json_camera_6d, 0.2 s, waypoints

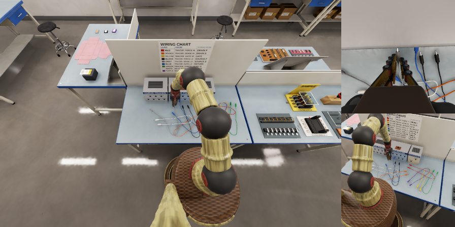R 38 -95 1204, -1 42 91, 100 0 1, 10. Base. Head 0 63. Camera 1084, 0 -45 -90
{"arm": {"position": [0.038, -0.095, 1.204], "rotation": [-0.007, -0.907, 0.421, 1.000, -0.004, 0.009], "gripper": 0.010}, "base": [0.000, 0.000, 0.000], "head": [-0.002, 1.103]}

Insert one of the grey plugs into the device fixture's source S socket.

{"arm": {"position": [0.038, -0.096, 1.204], "rotation": [-0.008, -0.907, 0.422, 1.000, -0.004, 0.008], "gripper": 0.000}, "base": [0.000, 0.000, 0.000], "head": [-0.003, 1.103]}
